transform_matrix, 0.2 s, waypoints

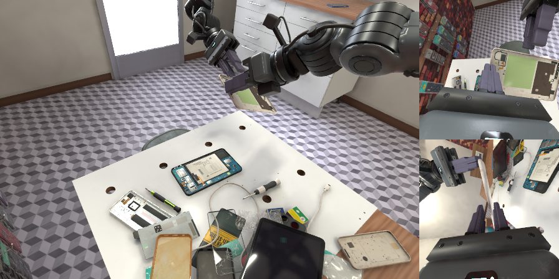R 284 -86 229, 17 92 -34, 38 -38 -84, 22. L 377 -2 253, 26 -75 -61, -92 2 -40, 0. Camera 723 353 520, -47 -58 -66, -80 60 5
right matrix: 0.910 0.381 0.166 0.284 -0.009 -0.381 0.925 -0.086 0.416 -0.842 -0.343 0.229; gripper: 0.022
left matrix: -0.312 -0.915 0.255 0.377 -0.661 0.016 -0.750 -0.002 0.682 -0.403 -0.610 0.253; gripper: 0.000

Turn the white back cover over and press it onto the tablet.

right matrix: 0.903 0.396 0.170 0.288 -0.006 -0.383 0.924 -0.071 0.431 -0.835 -0.343 0.222
left matrix: -0.311 -0.916 0.255 0.377 -0.661 0.015 -0.750 -0.002 0.683 -0.402 -0.610 0.253
